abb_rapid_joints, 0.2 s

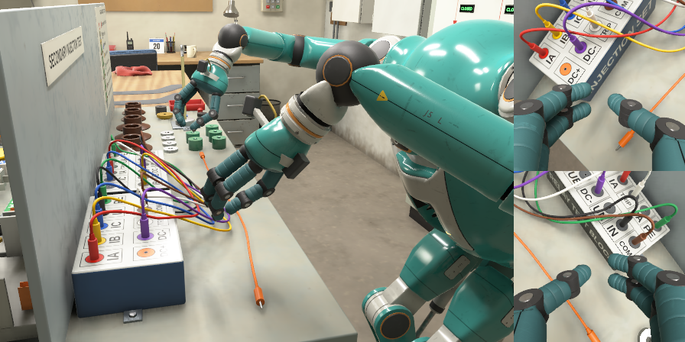R joints 68 88 -27 114 86 -61 75, 575 -265 921, 52 34 -78, 79 -54 29, 16, tips 0 -17 146, 12 17 146, -12 16 147. L joints 65 77 -15 117 76 -75 78, 574 245 933, 55 -32 -77, -78 -53 -33, 16, tips 0 17 146, 12 -16 147, -12 -16 147. Torso joints 365. Base. Camera 667 805 1189, -22 -91 -34, -97 23 1
T_ROB_R: MoveAbsJ [67.8,87.7,-26.9,114.3,85.6,-61.5,75.0], vmax, fine, tool0;
T_ROB_R: g_MoveTo 16.5;
T_ROB_R: Set_thumb [0.0,-17.1,145.7];
T_ROB_R: Set_index [11.5,16.6,146.4];
T_ROB_R: Set_middle [-11.5,16.2,146.6];
T_ROB_L: MoveAbsJ [64.9,76.7,-15.4,116.9,75.9,-74.7,78.3], vmax, fine, tool0;
T_ROB_L: g_MoveTo 16.1;
T_ROB_L: Set_thumb [0.0,17.2,145.7];
T_ROB_L: Set_index [11.5,-16.1,146.5];
T_ROB_L: Set_middle [-11.5,-15.8,146.7];
Set_torso [364.8];
Set_base [0.0,0.0,0.0];

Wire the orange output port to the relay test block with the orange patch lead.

T_ROB_R: MoveAbsJ [72.9,86.5,-29.8,106.9,93.3,-74.4,58.8], vmax, fine, tool0;
T_ROB_R: Set_index [11.5,16.5,146.8];
T_ROB_R: Set_middle [-11.5,15.9,146.5];
T_ROB_L: MoveAbsJ [72.3,75.8,-21.8,110.0,83.1,-85.3,66.0], vmax, fine, tool0;
T_ROB_L: Set_index [11.5,-16.7,146.6];
